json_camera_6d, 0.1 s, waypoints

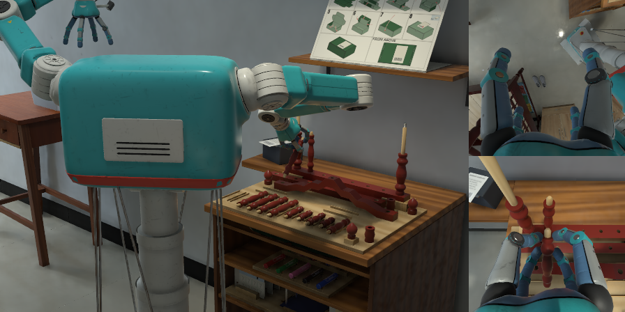R 214 -42 2078, 49 48 72, 22 74 -64, 25, tips 0 -17 123, 20 0 123, 0 21 122, -20 0 122. L -462 -362 1986, 1 96 29, 99 2 -11, 126, tips 0 73 123, 73 0 123, 0 -73 123, -73 0 123. Base. Camera 746, -1 -95 -30
{"right": {"position": [0.214, -0.042, 2.078], "rotation": [0.843, -0.473, -0.256, 0.219, 0.736, -0.641], "gripper": 0.025, "thumb": [0.000, -0.017, 0.123], "index": [0.020, 0.000, 0.123], "middle": [0.000, 0.021, 0.122], "ring": [-0.020, 0.000, 0.122]}, "left": {"position": [-0.462, -0.362, 1.986], "rotation": [0.110, -0.294, 0.949, 0.994, 0.025, -0.108], "gripper": 0.126, "thumb": [0.000, 0.073, 0.123], "index": [0.073, 0.000, 0.123], "middle": [0.000, -0.073, 0.123], "ring": [-0.073, 0.000, 0.123]}, "base": [0.000, 0.000, 0.000]}

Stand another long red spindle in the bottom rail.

{"right": {"position": [0.226, -0.050, 2.080], "rotation": [0.812, -0.498, -0.304, 0.249, 0.767, -0.592], "gripper": 0.011, "thumb": [0.000, -0.009, 0.119], "index": [0.005, -0.001, 0.116], "middle": [0.001, 0.009, 0.117], "ring": [-0.007, -0.001, 0.117]}, "left": {"position": [-0.461, -0.362, 1.986], "rotation": [0.110, -0.296, 0.949, 0.994, 0.026, -0.107], "gripper": 0.126, "thumb": [0.000, 0.073, 0.123], "index": [0.073, 0.000, 0.123], "middle": [0.000, -0.073, 0.123], "ring": [-0.073, 0.000, 0.123]}, "base": [0.000, 0.000, 0.000]}
